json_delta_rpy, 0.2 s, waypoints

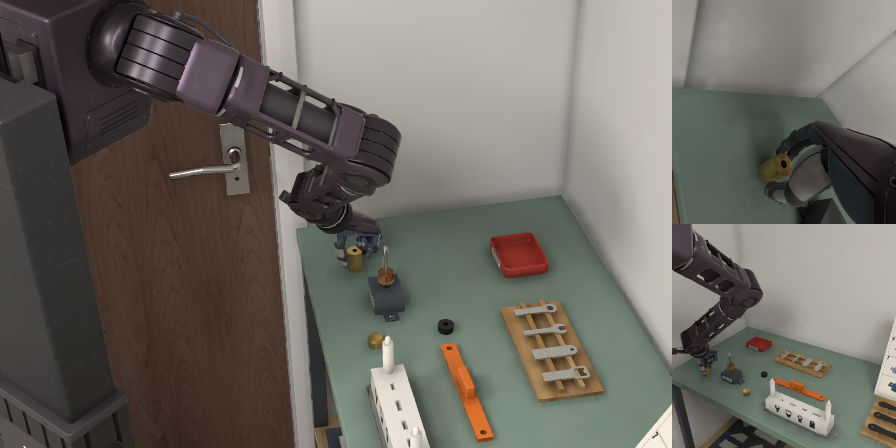R 442 -156 890, 0 0 -100, 98 -19 0, 31, tips 12 17 105, 20 62 106, 5 61 105, -8 34 50, -18 33 45. Base. Camera -755 -1163 2041, 62 54 -57, 64 -77 -4

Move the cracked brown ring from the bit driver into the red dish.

{"arm": {"position": {"x": -0.3, "y": -0.5, "z": 16.5}, "grip": 0.47, "thumb": {"thumb_x": -0.2, "thumb_y": -3.2, "thumb_z": 0.0}, "index": {"index_x": 0.3, "index_y": 2.7, "index_z": 0.0}, "middle": {"middle_x": 0.0, "middle_y": 4.0, "middle_z": 0.8}, "ring": {"ring_x": 0.0, "ring_y": 0.0, "ring_z": 1.3}, "little": {"little_x": 1.0, "little_y": -1.0, "little_z": 3.0}}}
